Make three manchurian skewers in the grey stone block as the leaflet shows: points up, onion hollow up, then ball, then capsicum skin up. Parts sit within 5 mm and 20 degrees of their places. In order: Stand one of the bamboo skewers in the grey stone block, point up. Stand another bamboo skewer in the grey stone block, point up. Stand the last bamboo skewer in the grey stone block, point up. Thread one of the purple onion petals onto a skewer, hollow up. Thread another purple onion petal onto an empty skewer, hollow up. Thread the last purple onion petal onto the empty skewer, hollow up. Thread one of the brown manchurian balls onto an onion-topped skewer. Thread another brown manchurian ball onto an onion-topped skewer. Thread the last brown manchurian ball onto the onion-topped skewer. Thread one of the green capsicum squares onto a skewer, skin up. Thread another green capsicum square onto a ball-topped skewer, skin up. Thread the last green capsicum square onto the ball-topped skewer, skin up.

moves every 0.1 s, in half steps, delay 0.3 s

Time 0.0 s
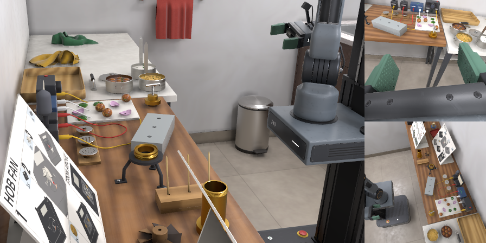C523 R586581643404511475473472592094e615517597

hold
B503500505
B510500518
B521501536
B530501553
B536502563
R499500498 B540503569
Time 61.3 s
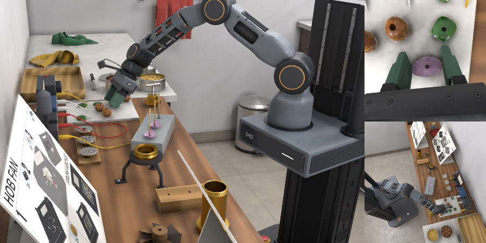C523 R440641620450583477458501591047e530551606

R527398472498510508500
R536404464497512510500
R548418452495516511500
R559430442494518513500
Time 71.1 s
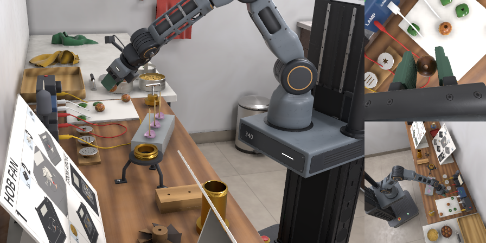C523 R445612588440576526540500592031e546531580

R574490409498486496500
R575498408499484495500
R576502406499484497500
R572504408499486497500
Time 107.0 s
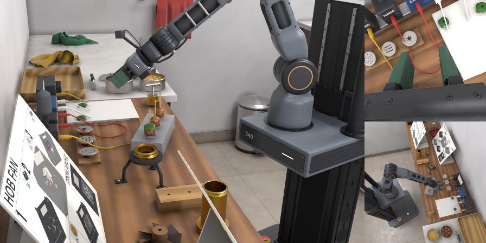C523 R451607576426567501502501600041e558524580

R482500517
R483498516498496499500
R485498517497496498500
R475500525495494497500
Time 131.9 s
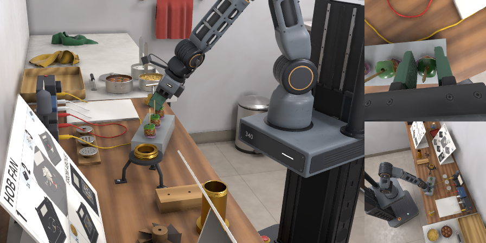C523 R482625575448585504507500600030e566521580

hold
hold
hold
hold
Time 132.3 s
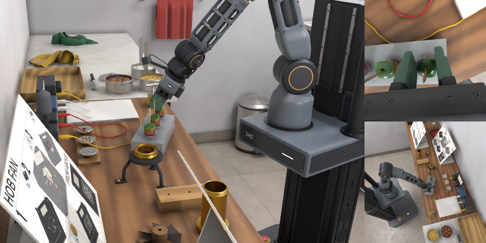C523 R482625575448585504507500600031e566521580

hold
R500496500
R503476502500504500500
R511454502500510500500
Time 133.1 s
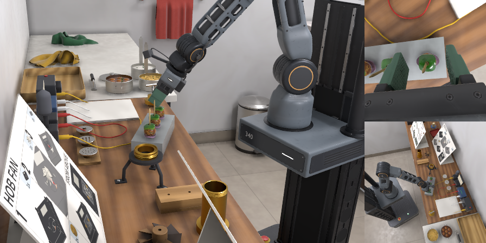C523 R483619576448585506512500599060e570520580

R536438499500518500500
R531454500500514500500
R516474500
hold
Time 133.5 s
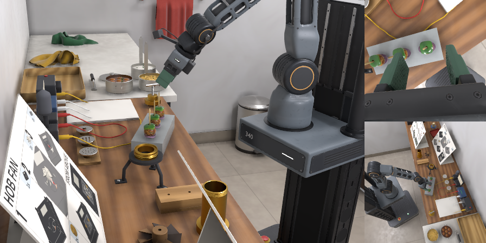C523 R490604575449585513525500597060e585517581

R500500500
hold
hold
hold
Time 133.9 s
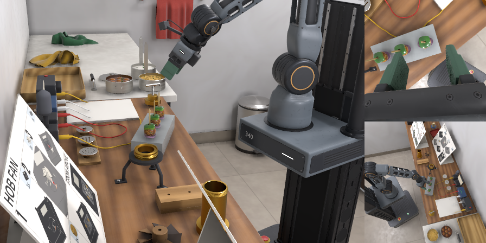C523 R493599575450585515529500596060e592517582

hold
hold
hold
hold
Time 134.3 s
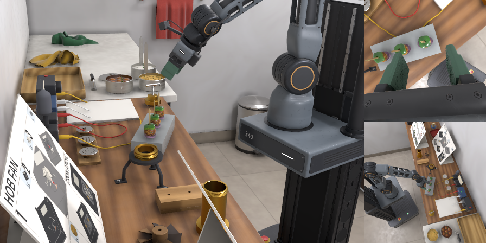C523 R493599575450585515529500596060e592517582

hold
hold
hold
hold
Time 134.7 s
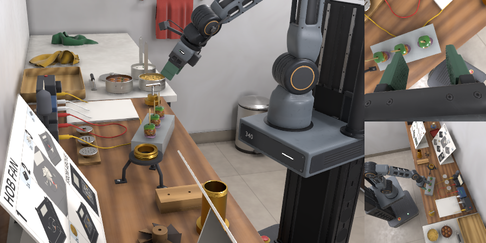C523 R493599575450585515529500596060e592517582

done
